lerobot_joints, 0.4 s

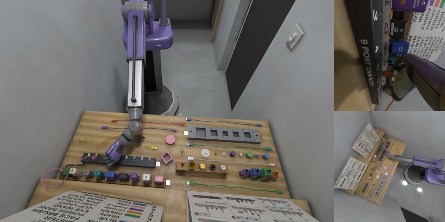R joints 4 71 244 -83 -44 38, 847 -218 51, 2 -85 -53, 98 -9 18, 0, tips 18 34 104, 19 61 104, 7 33 71, -8 29 65, -17 31 56. Torso joints 692. Base. Camera 1134 92 891, -55 4 -83, 9 100 -2
{"j1.pos": 3.9, "j2.pos": 70.6, "j3.pos": 243.7, "j4.pos": -83.0, "j5.pos": -43.9, "j6.pos": 38.3, "grip.pos": 0, "thumb_x.pos": 17.5, "thumb_y.pos": 34.1, "thumb_z.pos": 103.6, "index_x.pos": 18.8, "index_y.pos": 60.5, "index_z.pos": 103.8, "middle_x.pos": 7.0, "middle_y.pos": 32.6, "middle_z.pos": 70.6, "ring_x.pos": -7.9, "ring_y.pos": 28.9, "ring_z.pos": 64.9, "little_x.pos": -16.7, "little_y.pos": 30.8, "little_z.pos": 56.5, "t1.pos": 692.0, "forward.pos": 0.0, "left.pos": 0.0, "turn_left.pos": 0.0}

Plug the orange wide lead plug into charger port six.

{"j1.pos": 3.2, "j2.pos": 69.1, "j3.pos": 242.5, "j4.pos": -90.1, "j5.pos": -44.2, "j6.pos": 40.5, "grip.pos": 0, "thumb_x.pos": 21.4, "thumb_y.pos": 57.2, "thumb_z.pos": 88.6, "index_x.pos": 23.7, "index_y.pos": 40.2, "index_z.pos": 88.1, "middle_x.pos": 7.0, "middle_y.pos": 32.6, "middle_z.pos": 70.4, "ring_x.pos": -8.3, "ring_y.pos": 28.6, "ring_z.pos": 63.1, "little_x.pos": -16.0, "little_y.pos": 30.8, "little_z.pos": 57.0, "t1.pos": 691.9, "forward.pos": 0.0, "left.pos": 0.0, "turn_left.pos": 0.0}
